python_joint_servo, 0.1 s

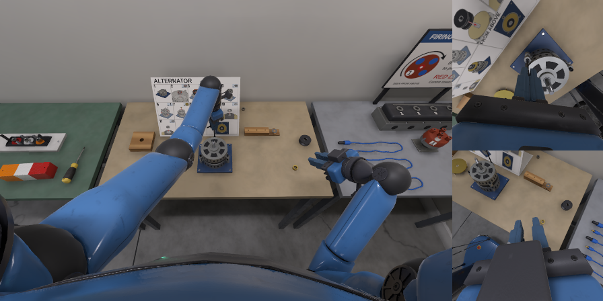R joints 29 -3 136 40 -103 -54, 457 -264 306, 60 38 -70, 65 -74 16, 20. L joints -10 47 45 0 -92 137, 679 105 169, 0 0 -100, -81 -59 0, 4. Torso joints 826. Base. Camera 99 5 888, 53 4 -84, 8 -100 0
right.servo_j([0.502, -0.054, 2.367, 0.693, -1.793, -0.951])
right.gripper.move(0.020)
left.servo_j([-0.183, 0.823, 0.778, -0.001, -1.603, 2.385])
left.gripper.move(0.004)
torso.move(0.826)
base.move(0.000, 0.000, 0.000)

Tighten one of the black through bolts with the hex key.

right.servo_j([0.501, -0.053, 2.365, 0.693, -1.793, -0.951])
left.servo_j([-0.179, 0.830, 0.759, 0.006, -1.591, 2.015])
left.gripper.move(0.000)
